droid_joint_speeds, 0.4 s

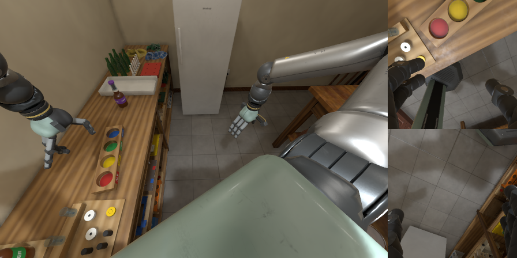R joints -13 111 -14 117 -56 5 29, 361 -503 1097, 0 -1 -100, 0 100 -1, 126, tips 0 -75 145, 23 74 147, 0 74 147, -23 74 147. L joints 123 28 -123 95 -71 27 -90, 567 185 1243, 0 0 -100, 45 -89 0, 80, tips 0 54 145, 23 -44 147, 0 -44 147, -23 -103 129. Torso joints 940. Base. Camera 119 -41 1659, 52 -32 -79, -52 -85 0

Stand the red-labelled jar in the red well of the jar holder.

[-0.01, -0.01, 0.01, -0.01, 0.00, 0.00, -0.01, 0.00, 0.000, 0.000, 0.000, 0.000, 0.000, 0.000, 0.000, 0.000, 0.000, 0.000, 0.000, 0.000, -0.01, 0.50, -0.19, 0.16, 0.01, -0.22, 0.29, 0.52, 0.000, -0.026, 0.001, 0.000, 0.005, 0.000, 0.000, 0.005, 0.000, 0.000, 0.000, 0.000, 0.002, 0.000, 0.000, 0.000]
